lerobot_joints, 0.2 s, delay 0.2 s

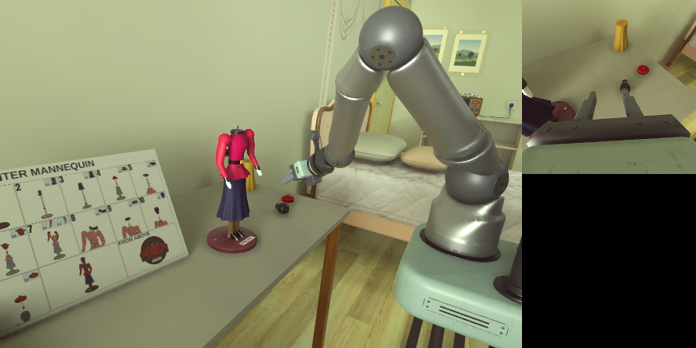R joints -58 46 -66 143 -10 -34 -124, 510 -80 169, 74 -36 -57, -44 -90 0, 47. Torso joints 469. Base. Camera 82 854 487, 48 -83 -29, -85 -52 7
{"j1.pos": -58.2, "j2.pos": 46.0, "j3.pos": -66.3, "j4.pos": 143.2, "j5.pos": -10.4, "j6.pos": -33.7, "j7.pos": -124.2, "grip.pos": 42, "t1.pos": 469.2, "forward.pos": 0.0, "left.pos": 0.0, "turn_left.pos": 0.0}

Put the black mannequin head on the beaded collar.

{"j1.pos": -43.8, "j2.pos": 61.2, "j3.pos": -56.9, "j4.pos": 136.9, "j5.pos": -4.2, "j6.pos": -41.7, "j7.pos": -118.6, "grip.pos": 42, "t1.pos": 469.3, "forward.pos": 0.0, "left.pos": -0.1, "turn_left.pos": 0.0}
